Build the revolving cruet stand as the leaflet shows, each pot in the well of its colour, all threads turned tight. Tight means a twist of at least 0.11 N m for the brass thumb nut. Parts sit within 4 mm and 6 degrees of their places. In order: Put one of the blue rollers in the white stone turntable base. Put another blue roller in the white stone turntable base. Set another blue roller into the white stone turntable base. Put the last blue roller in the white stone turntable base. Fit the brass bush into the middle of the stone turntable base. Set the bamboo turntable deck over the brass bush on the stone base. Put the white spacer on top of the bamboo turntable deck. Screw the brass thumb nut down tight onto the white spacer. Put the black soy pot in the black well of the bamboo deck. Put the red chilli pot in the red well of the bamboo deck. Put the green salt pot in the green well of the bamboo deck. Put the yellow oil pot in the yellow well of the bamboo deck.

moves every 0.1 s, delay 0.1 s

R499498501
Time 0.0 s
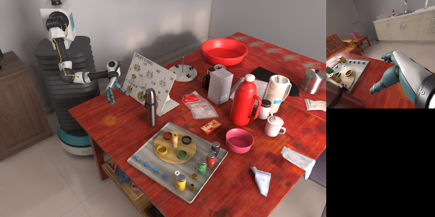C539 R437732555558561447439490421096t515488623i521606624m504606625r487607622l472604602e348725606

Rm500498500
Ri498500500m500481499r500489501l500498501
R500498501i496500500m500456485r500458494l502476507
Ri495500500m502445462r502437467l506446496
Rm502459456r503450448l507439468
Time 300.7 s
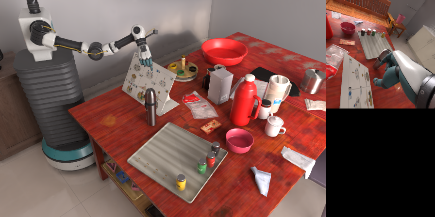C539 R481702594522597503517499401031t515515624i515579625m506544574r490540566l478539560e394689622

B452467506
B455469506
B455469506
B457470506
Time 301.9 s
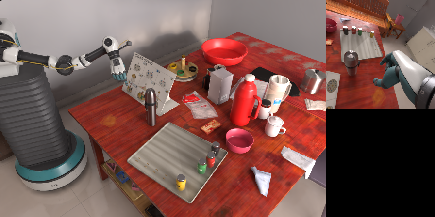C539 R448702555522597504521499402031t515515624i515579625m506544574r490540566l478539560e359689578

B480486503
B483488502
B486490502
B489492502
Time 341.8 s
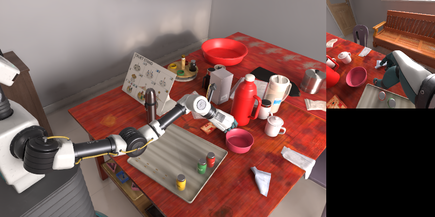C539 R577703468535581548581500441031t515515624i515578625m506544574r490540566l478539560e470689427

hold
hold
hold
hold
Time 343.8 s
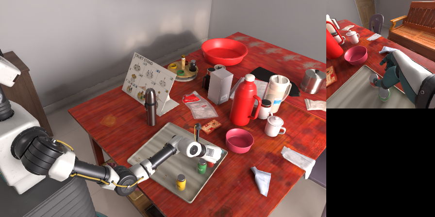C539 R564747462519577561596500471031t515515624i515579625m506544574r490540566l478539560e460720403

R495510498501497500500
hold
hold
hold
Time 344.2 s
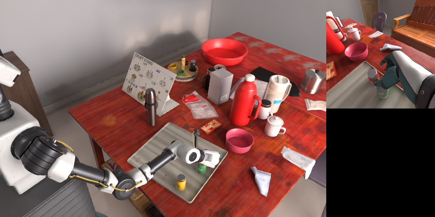C539 R562752461516576563597500474031t515515624i515579625m506544574r490540566l478539560e458722400

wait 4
R500505505
R502512511499500499500
R502517516
R503516515
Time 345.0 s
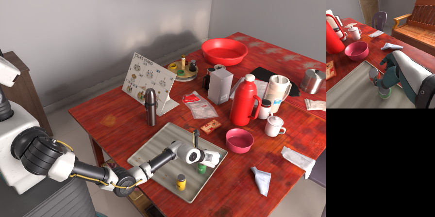C539 R563755464516577562597500474031t515515624i515579625m506544574r490540566l478539560e459721402

R502514513
R501510510
R499505506
hold
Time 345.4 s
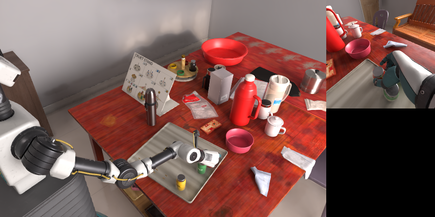C539 R564761469517577562597500475031t515515624i515579625m506544574r490540566l478539560e459718409

hold
hold
Rt500505500i500495500
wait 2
Rt500503500i500496500
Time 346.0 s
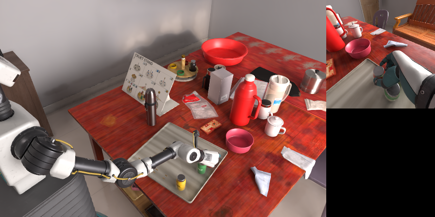C539 R564761469517577562597500474026t515518624i515575625m506544574r490540566l478539560e459717410

Rt500503500i500496500
Ri500496500
Rt500503500i500499500
Rt500499500
Rt500507499i501493499m500500499r500500499l501500499
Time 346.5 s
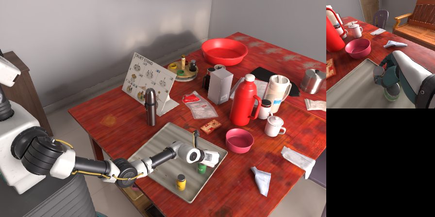C539 R564761469517577562597500474021t515521624i515572625m506544574r490540566l478539560e459717410

R499496500t501514497i502485496m500500497r500500497l501500497
R499488500t501519496i502481495
R499477500500501500500m500500497r500500497l501500497
R498463501500503500500t502519495i502482495m500500497r500500497l501500497
R496454502500506500500m500500497
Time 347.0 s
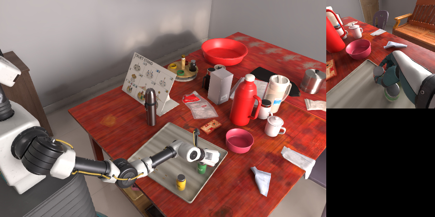C539 R565758469517577562597500474019t515523624i515569625m507544571r490540563l479539557e459718410

R494445504500510500500m500500497r500500497l500500498
R493440506500513500500m500500497l500500498
R494437507500514500500m500500497r500501497l500501498
R494435508500515500500
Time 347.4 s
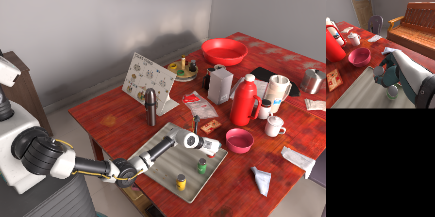C539 R563739470524577559593500462019t515523624i515570625m507544567r490540560l479539554e459717411

R494435508500515500500m500501497r500501498l500501499
R493436507500515500500
R493436507500515500500
R493437507500514500500r499501499l500501499
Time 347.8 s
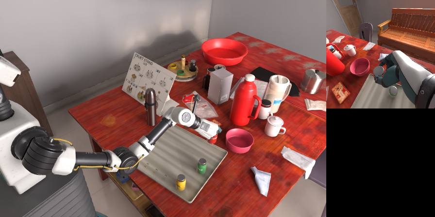C539 R562714473536577553583500444019t515523624i515570625m507545563r490541557l479540552e460710421

R494443506500513500500
R495450505500511500500
R496462504500508500500r500501499l500501499
R497473503500506500500
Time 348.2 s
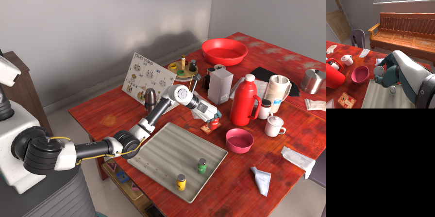C539 R561692475545577546572500430019t515523624i515570625m507545563r490542557l478541551e462697432

R498485501
hold
hold
hold
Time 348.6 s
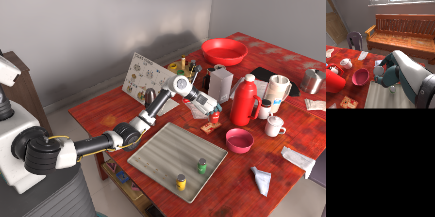C539 R560686475547577544568501427019t515523624i515570625m507545563r490543556l478542551e463691436

hold
R497498500
hold
hold
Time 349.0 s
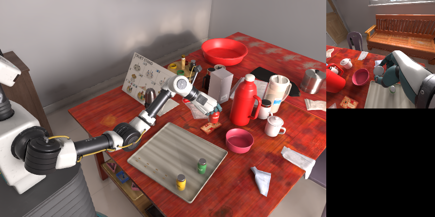C539 R560686475547577544568500427019t515523624i515570625m507545563r490543556l478542551e463691435

R498498500
hold
hold
B500501500
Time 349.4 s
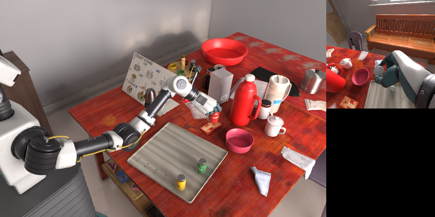C539 R560686475547577544568500427019t515523624i515570625m507545563r490543556l478542551e462692436

B501505499
B501511499
B502518498
B502525498
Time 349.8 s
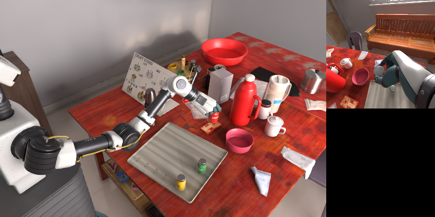C539 R560686476547577544568501426019t515523624i515570625m507545563r490543556l478542551e461692437

B503530496
B504535496
B505541495
B505546495
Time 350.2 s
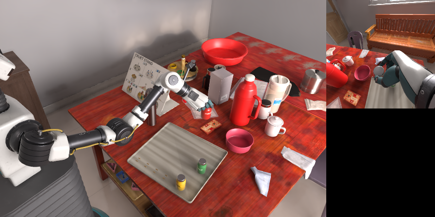C539 R551686484547577543567500426019t515523624i515570625m507545563r490543556l478542551e453692445

B506551494
B506556494
B507560493
B507564493
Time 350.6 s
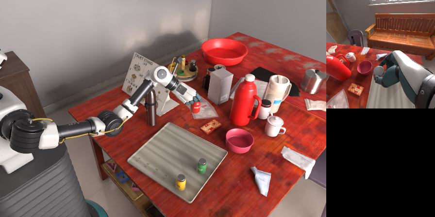C539 R539686496548577543566501425019t515523624i515570625m507545563r490543556l478542551e440692459

B507566493
B507569493
B508572492
B509575491
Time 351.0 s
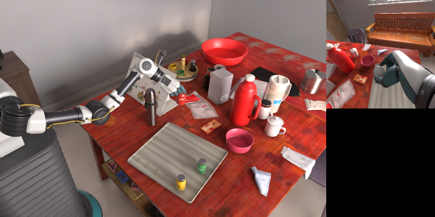C539 R522686512549577542564500423019t515523624i515570625m507545563r490543556l478542551e422692477

B509575491
B509577491
B509578491
B509578492
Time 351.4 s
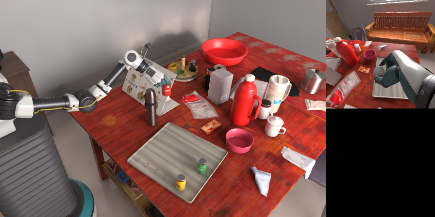C539 R503686532550577540562500422019t515523624i515570625m507545563r490543556l478542551e403692499

B508577492
B508576491
B508574491
B508572492
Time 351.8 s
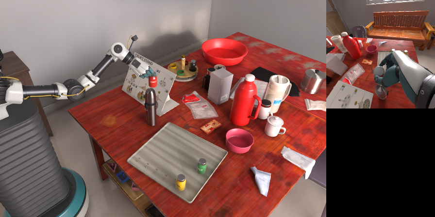C539 R484686552551577539560500420019t515523624i515570625m507545563r490543556l478542551e383692522

B508570493
B508566493
B508563493
B507559493
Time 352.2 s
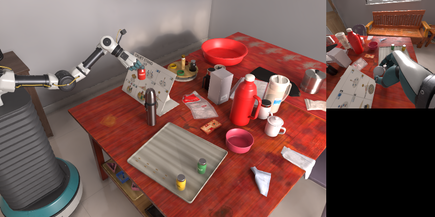C539 R468686571552577538559500419019t515523624i515570625m507545563r490543556l478542551e366692543

B506556493
B505550494
B505546495
B504540496
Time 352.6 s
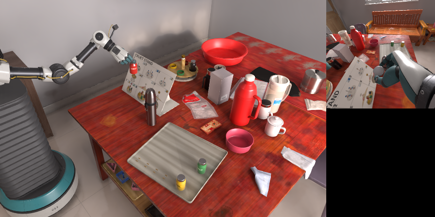C539 R453686588553577537557500418019t515523624i515570625m507545563r490543556l478542551e350692563

B504535496
B503529497
B502522497
B502517498
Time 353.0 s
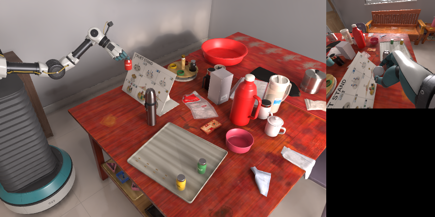C539 R446686596553577536556500417019t515523624i515570625m507545563r490543556l478542551e344692571

B501511499
B501505500
hold
hold
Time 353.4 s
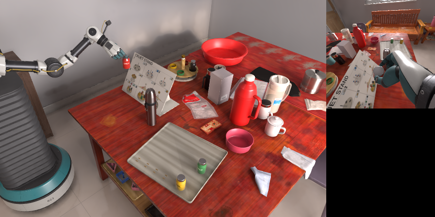C539 R444686600553577536556500417019t515523624i515570625m507545563r490543556l478542551e341692575

hold
hold
hold
hold
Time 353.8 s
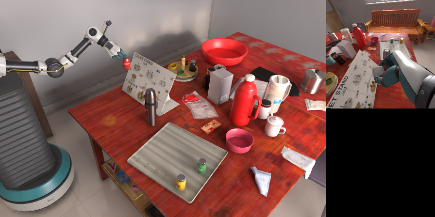C539 R444686599553577536556501417019t515523624i515570625m507545563r490543556l478542551e341692575

hold
hold
hold
B501500500
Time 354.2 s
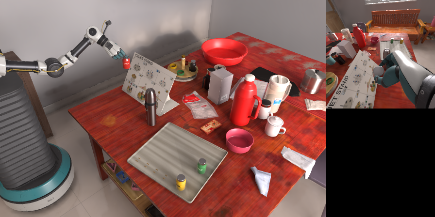C539 R444686600553577536556500417019t515523624i515570625m507545563r490543556l478542551e341692575

B504501500
B507503499
B510504499
B513504498
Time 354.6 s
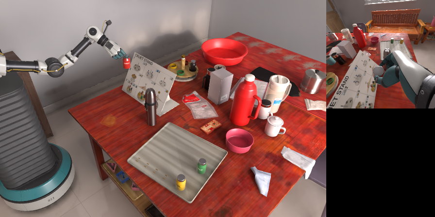C539 R445686600553577536556501417019t515523624i515570625m507545563r490543556l478542551e342692576

B517505498
B520507498
B522508498
B525508497
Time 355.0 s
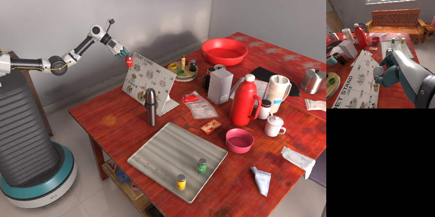C539 R448686605553577536555501417019t515523624i515570625m507545563r490543556l478542551e346691582

B528509497
B530510496
B533511496
B535512496
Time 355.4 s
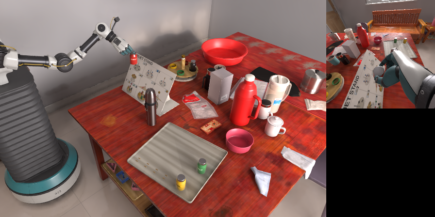C539 R455686614553577535555501416019t515523624i515570625m507545563r490543556l478542551e352692591

B538513496
B540514495
B542514495
B544515495
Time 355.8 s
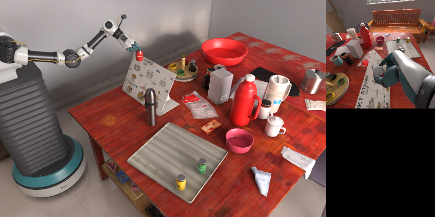C539 R464686625554577535554500416019t515523624i515570625m507545563r490543556l478542551e360692603

Rt503519495r500501500 B545515495
B547516495
B548516495
R498498501 B549516495
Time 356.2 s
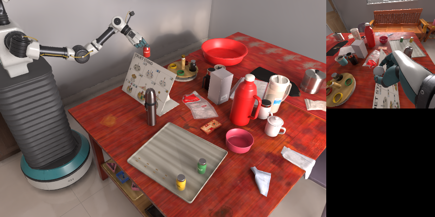C539 R475686638554577534552501415019t516523624i515570625m507545563r490543556l478542551e371692619

B551517494
B551517494
B551517494
B552517494
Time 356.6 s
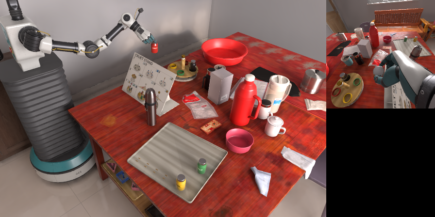C539 R488686654555577533551500414019t516523624i515570625m507545563r490543556l478542550e383692635

B552517494
B552518494
B552518494
B552518494
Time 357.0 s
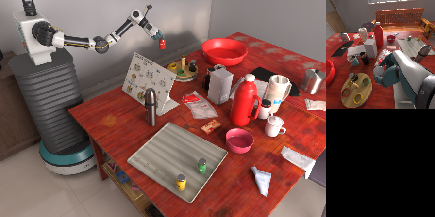C539 R501686669555577532549501413019t516523624i515570625m507545563r490543556l478542550e396692652

B551517494
B550517494
B550516494
B549516495
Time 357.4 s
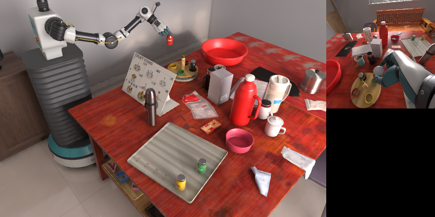C539 R514686683556577531548500412019t516523624i515570625m507545563r490543556l478542551e409692668

B547516495
B546516495
Rt500519495 B544514495
B543514495
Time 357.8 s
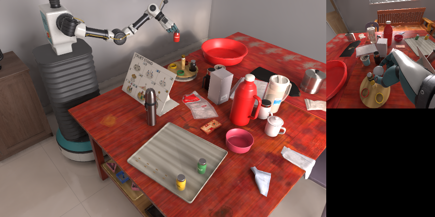C539 R527686697556577530547500411019t516523624i515570625m507545563r490543556l478542550e422692684

B540513495
B537513496
B536512496
B533511496
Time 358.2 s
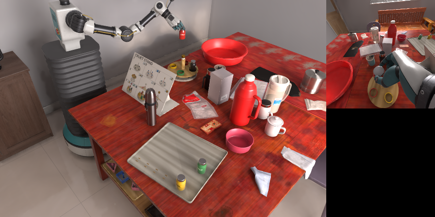C539 R538686708557577529545501411019t515523624i515570625m507545563r490543556l478542550e433692696

B531510496
B528510497
B526509497
Rt503519495 B523508497
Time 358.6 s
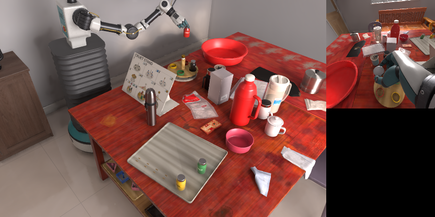C539 R546686717557577529544501410019t515523624i515570625m507545563r490543556l478542550e441692706

B520507498
B517506498
B514504499
B511503499
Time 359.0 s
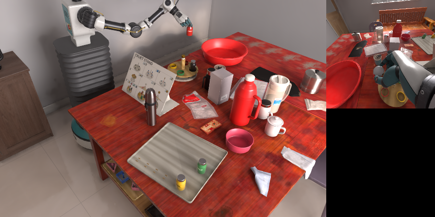C539 R552686723557577528544500410019t516523624i515570625m507545563r490543556l478542550e447692713

B507503499
B504502499
hold
hold
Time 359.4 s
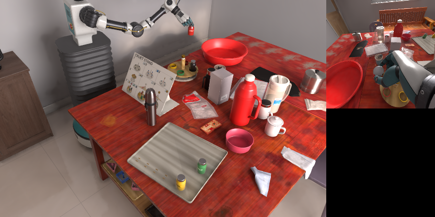C539 R554686725557577528543501410019t516523624i515570625m507545563r490543556l478542550e449692715

hold
hold
hold
hold
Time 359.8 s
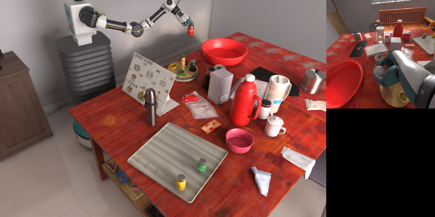C539 R554686725558577528544501410019t516523624i515570625m507545563r490543556l478542550e449692715

hold
hold
R496508499500501500500
R495520499500502500500
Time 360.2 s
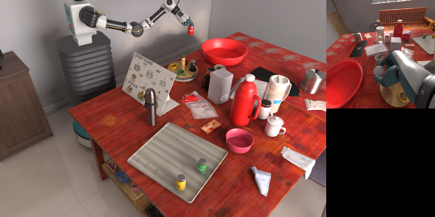C539 R554686725558577528543501410019t516523624i515570625m507545563r490543556l478542550e449692715

R493533499500503500500
R492540499500504499500
R490547498500505500500
R490550497500506500500
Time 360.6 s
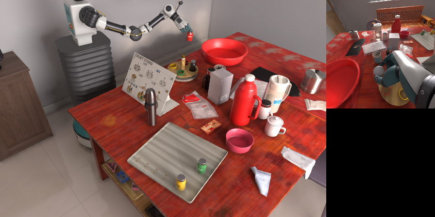C539 R552700724559577526539500408019t516523624i515570625m507545563r490543556l478542550e446699714

R490550497500506500500
R490553498500506500500
R491551498500505500500
R491550498500505499500
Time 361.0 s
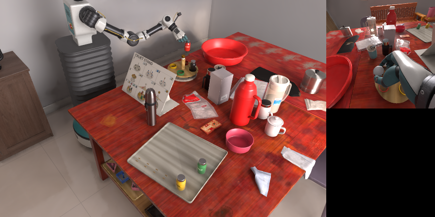C539 R549724723561577520531501405019t516523624i515570625m507545563r490543556l478542550e438711712

R492544498500504499500
R493537499500503500500
R495526499500502500500
R497518499
